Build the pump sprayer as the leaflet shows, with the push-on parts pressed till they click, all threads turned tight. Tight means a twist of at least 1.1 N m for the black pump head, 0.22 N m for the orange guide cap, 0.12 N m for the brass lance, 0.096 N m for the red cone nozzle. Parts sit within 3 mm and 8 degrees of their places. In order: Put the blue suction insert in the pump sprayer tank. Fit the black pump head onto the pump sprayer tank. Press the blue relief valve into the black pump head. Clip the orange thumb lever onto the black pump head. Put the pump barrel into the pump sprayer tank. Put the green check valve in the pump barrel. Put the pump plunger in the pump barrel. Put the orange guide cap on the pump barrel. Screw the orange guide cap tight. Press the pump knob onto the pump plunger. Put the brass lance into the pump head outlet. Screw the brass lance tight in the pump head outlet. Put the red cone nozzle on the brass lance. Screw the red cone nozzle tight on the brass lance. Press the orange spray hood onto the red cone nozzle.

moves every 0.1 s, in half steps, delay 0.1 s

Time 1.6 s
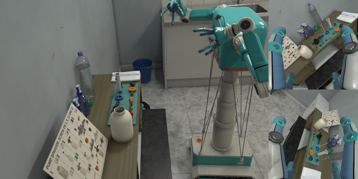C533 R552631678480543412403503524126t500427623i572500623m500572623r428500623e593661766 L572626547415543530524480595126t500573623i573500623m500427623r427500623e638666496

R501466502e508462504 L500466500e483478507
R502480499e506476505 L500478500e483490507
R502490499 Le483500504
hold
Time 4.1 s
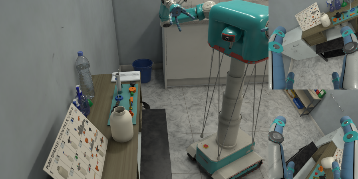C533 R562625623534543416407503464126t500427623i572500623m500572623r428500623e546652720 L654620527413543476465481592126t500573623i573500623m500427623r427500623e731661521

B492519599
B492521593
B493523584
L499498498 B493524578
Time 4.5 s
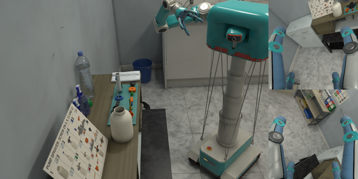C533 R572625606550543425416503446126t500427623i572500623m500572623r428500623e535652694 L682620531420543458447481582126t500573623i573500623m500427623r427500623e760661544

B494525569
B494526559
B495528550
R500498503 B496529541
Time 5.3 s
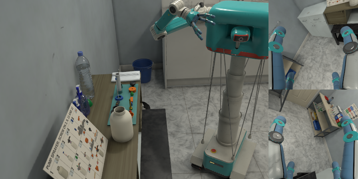C533 R588625585569543442434503425126t500427623i572500623m500572623r428500623e528652663 L714621543434543438426480565126t500573623i573500623m500427623r427500623e785661574

B516532497
B526532495
R493500493 B535531500
L495498493 B544530505
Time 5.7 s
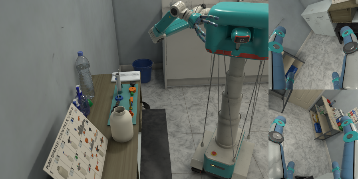C533 R590625577572543445439503421126t500427623i572500623m500572623r428500623e524652648 L718620542438542434423481560126t500573623i573500623m500427623r427500623e786661575

B551530510
L500498497 B557530515
B562530518
B565529519
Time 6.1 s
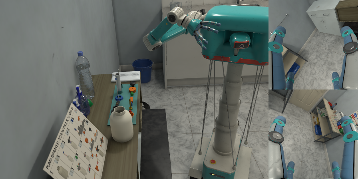C533 R585625548577543452446503416126t500427623i572500623m500572623r428500623e514652616 L716620525444543429417481553126t500573623i573500623m500427623r427500623e781661566

B567529520
B568529520
B567529520
R503498500 B564529518
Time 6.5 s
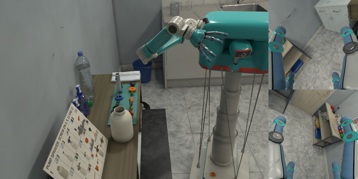C533 R583625513582543462457503410126t500427623i572500623m500572623r428500623e505652572 L716620505453543423412481543126t500573623i573500623m500427623r427500623e776661554

B560529515
B555530511
B548530507
B540530503
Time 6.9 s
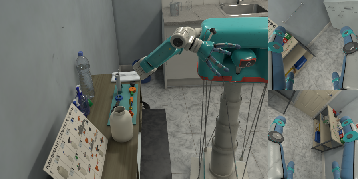C533 R585625481586543471467503406126t500427623i572500623m500572623r428500623e501652532 L718620487462543418408481533126t500573623i573500623m500427623r427500623e773661543

B531531497
B521531492
B511532486
B502532480
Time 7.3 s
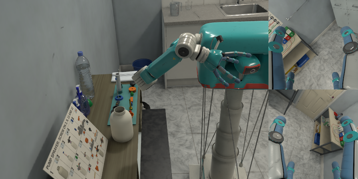C533 R587626463587543476472503404126t500427623i572500623m500572623r428500623e500652509 L720621477467543416406480527126t500573623i573500623m500427623r427500623e771661536

R500496507 B499532473
B499531479
B501530476
L499500496 B504530463
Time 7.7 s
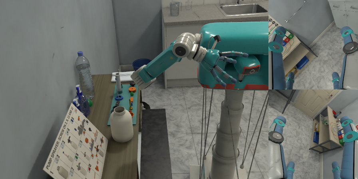C533 R584625463586543473469503405126t500427623i572500623m500572623r428500623e499652511 L717620473464543417407481531126t500573623i573500623m500427623r427500623e770661529

B506529450
R497496507 L498496504 B508528435
L498496501 B509527426
L498498497500502500500 B511525418
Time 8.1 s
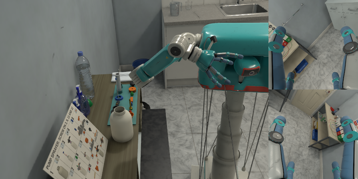C533 R578625463584543468463503407126t500427623i572500623m500572623r428500623e496652516 L711620464459543420409480536126t500573623i573500623m500427623r427500623e768661516

B513524410
R500498500500502500500 L500498500 B514522404
B515520400
L497498500 B516517396
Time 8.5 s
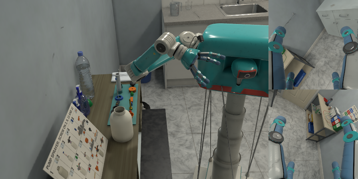C533 R562625465578543454448503415126t500427623i572500623m500572623r428500623e490652532 L694620444445543428417480552126t500573623i573500623m500427623r427500623e758661487

R498498501 B518514392
B519512389
B520509387
B521507385
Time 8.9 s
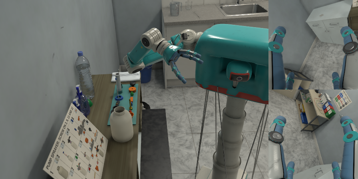C533 R543625474565543437430503429126t500427623i572500623m500572623r428500623e487652555 L666621424431543442430480569126t500573623i573500623m500427623r427500623e739661451

B522504386
L498498501 B522501389
B523498393
B524496401
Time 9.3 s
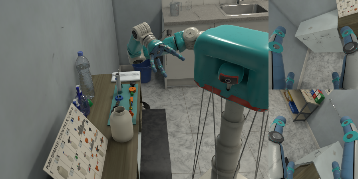C533 R526625487549543424415503447126t500427623i572500623m500572623r428500623e492652583 L634621410419543460448480583126t500573623i573500623m500427623r427500623e706661415

B525493410
B524491417
R498498501 L501498502 B523490427
B522487440
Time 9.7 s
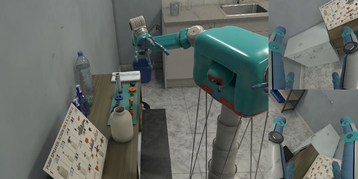C533 R508625511523543412403503476126t500427623i572500623m500572623r428500623e504652609 L586621404410543487477480595126t500573623i573500623m500427623r427500623e663661388

B520485455
B518483462
R500498500500498500500 B515482467
B512481472
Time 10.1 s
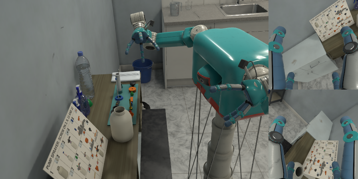C533 R498625529504543410400503497126t500427623i572500623m500572623r428500623e515652625 L553621407410543506498480598126t500573623i573500623m500427623r427500623e624661376

L504498499 B510479479
B507478486
R502498499 Le510496500 B504477493
L504496499 B502476496
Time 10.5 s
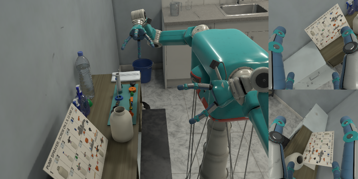C533 R494625538494543410400503508126t500427623i572500623m500572623r428500623e522652633 L534621411411543517509480598126t500573623i573500623m500427623r427500623e601661372

B500475499
Le510498500
hold
hold
